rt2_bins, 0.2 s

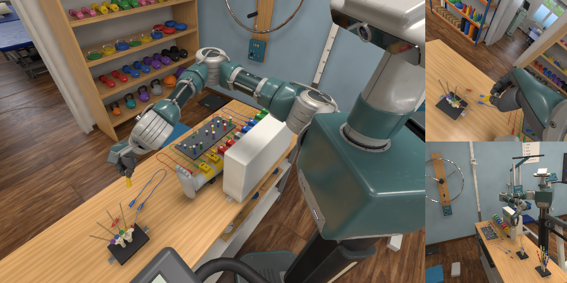R 574 -155 1073, 13 8 -99, 82 -57 6, 4, tips 16 38 124, 21 54 125, 4 58 126, -12 50 122, -28 53 110. Base. Camera 340 265 1577, -4 -73 -68, -100 6 -1

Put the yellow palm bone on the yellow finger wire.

0 137 152 136 128 125 139 255 128 128 128 128 128 128 128 128 128 128 128 128 128 128 128 128 128 128
